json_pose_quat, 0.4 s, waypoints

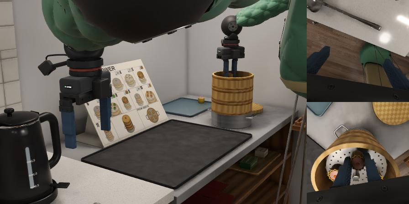R 500 -643 203, 0 0 -100, -63 -77 0, 26. L 481 406 265, 0 0 -100, 0 -100 0, 110. Base. Camera 2 1055 529, 44 -86 -25, -89 -45 -1
{"right": {"position": [0.500, -0.643, 0.203], "rotation": [0.002, -0.941, 0.337, -0.002], "gripper": 0.026}, "left": {"position": [0.481, 0.406, 0.265], "rotation": [0.001, -1.000, 0.000, 0.001], "gripper": 0.110}, "base": [0.000, 0.000, 0.000]}

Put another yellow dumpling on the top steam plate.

{"right": {"position": [0.499, -0.643, 0.191], "rotation": [-0.002, -0.942, 0.337, 0.003]}, "base": [0.000, 0.000, 0.001]}
